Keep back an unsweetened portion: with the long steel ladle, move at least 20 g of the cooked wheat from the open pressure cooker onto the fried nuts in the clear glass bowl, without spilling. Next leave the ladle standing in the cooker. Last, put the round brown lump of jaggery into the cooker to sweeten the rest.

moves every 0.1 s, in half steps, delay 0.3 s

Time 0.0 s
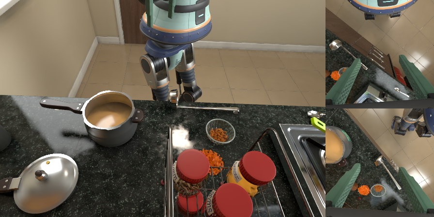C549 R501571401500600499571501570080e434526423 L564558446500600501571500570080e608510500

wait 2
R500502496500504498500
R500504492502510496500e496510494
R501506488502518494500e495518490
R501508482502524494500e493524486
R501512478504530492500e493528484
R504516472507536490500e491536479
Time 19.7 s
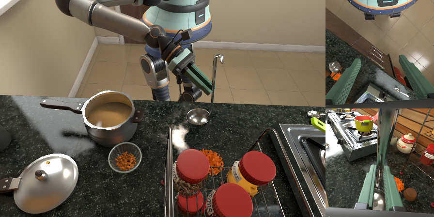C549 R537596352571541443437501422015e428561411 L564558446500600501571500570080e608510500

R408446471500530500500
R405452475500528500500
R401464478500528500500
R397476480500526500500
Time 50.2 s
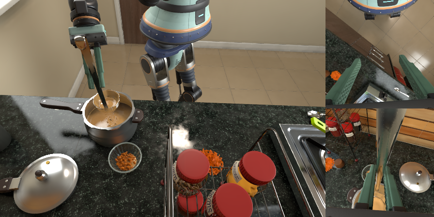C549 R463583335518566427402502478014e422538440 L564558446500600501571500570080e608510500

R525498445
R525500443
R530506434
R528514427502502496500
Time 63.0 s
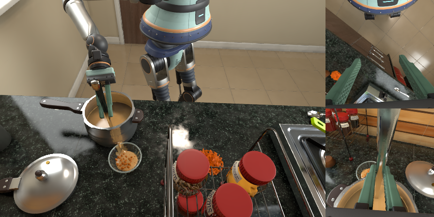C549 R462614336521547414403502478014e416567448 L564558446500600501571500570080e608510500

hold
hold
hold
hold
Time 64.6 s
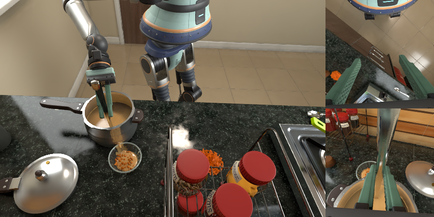C549 R462614336521547414403502478014e416567448 L564558446500600501571500570080e608510500

hold
R496498502502500500500
R494490502504500502500
R496472500508500502500
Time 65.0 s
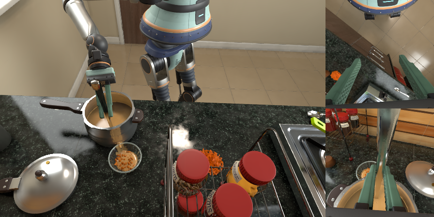C549 R462614336521547414403502478014e416567448 L564558446500600501571500570080e608510500

R498458500512500503500
R500450502514500505500e515402481
R500442502514500505500e525390485
R498436504514500503500e537384492
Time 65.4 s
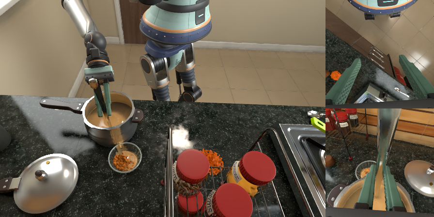C549 R461611337520551417402502478015e417556446 L564558446500600501571500570080e608510500

R498430502512498503500
R500426500510500503500e538418504
R502426498508500502500e509480515
R502444500506498500500e489518513
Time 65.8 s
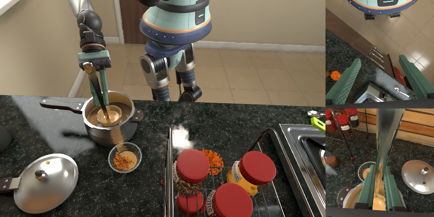C549 R461598337519561423402502478015e424531444 L564558446500600501571500570080e608510500

R502464500504498500500e490518505
R502482498502500500500
R502494498
R500498496
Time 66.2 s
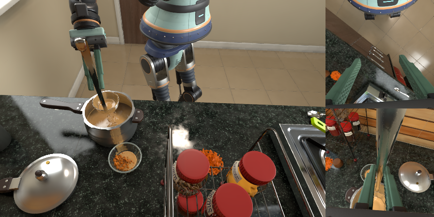C549 R462584337518565426403502478014e425530446 L564558446500600501571500570080e608510500

R500500496
R502500496
R502500496
R507500486
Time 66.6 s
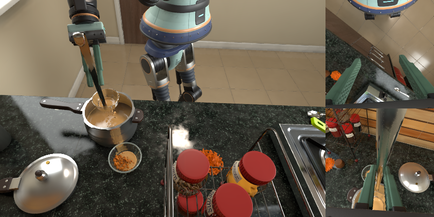C549 R462583336518566427403502478014e425530445 L564558446500600501571500570080e608510500

R514500473
R520500459
R523500451
R525500447
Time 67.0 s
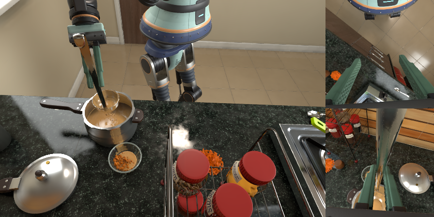C549 R463583334518566427403502478014e425530441 L564558446500600501571500570080e608510500

R523500449
R523500449
R525500447
R525502445
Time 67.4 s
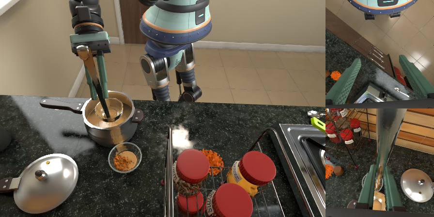C549 R468583323518566427403502478014e428532429 L564558446500600501571500570080e608510500

R523504447
R517516449502504494500
R507528450507508488500
R490542461509512480500
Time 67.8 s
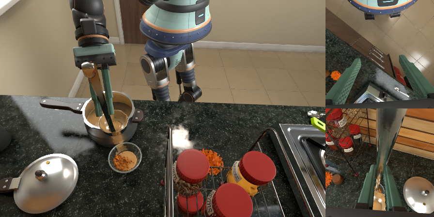C549 R473583311518566427403502478014e431537417 L564558446500600501571500570080e608510500

R475550475512516473500
R469552484514518467500
R468552492514520465500
R466550496514522465500
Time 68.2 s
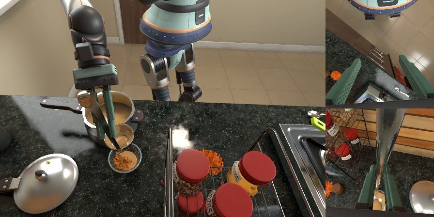C549 R473591302521568429402514485014e433545409 L564558445500600501571500570080e608510500

R466548500512522465500
R464540502510522467500
R460534502510520469500
R460528504508516470500
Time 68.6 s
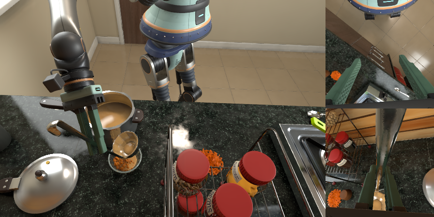C549 R466603300529568433409541503014e432550409 L564558446500600501571500570080e608510500

R462526506506516470500
R466524506504514472500
R470522504503512474500
R476520505503508476500
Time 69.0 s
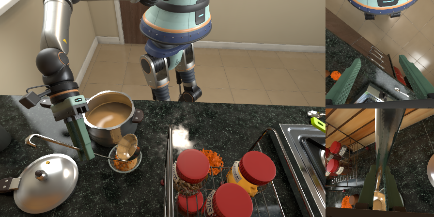C549 R457610300535564432423561518014e430554410 L564558446500600501571500570080e608510500

R480520505503506478500
R482518505501506480500
R484518505501506480500
R482516503501506480500
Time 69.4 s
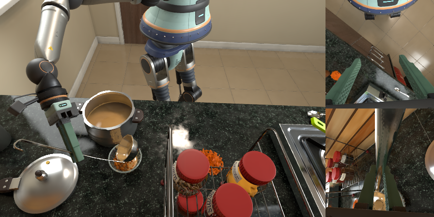C549 R451615302542558430438574525014e429559411 L564558446500600501571500570080e608510500

R486514503501504482500
R490512503501504486500
R494508502500502492500
R498504502502502496500
